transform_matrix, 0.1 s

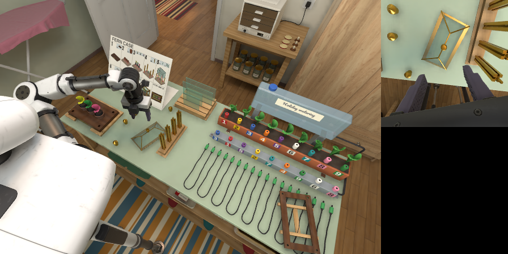R 568 -36 199, 0 0 -100, 13 -99 0, 61. Base. Camera 118 -395 916, 54 15 -83, 29 -96 1
matrix: 0.991 0.133 -0.005 0.568 0.133 -0.991 0.004 -0.036 -0.004 -0.005 -1.000 0.199; gripper: 0.061
base: 0.000 0.000 0.000

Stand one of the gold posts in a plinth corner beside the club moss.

matrix: 1.000 -0.023 -0.004 0.553 -0.023 -1.000 -0.004 -0.081 -0.003 0.004 -1.000 0.201
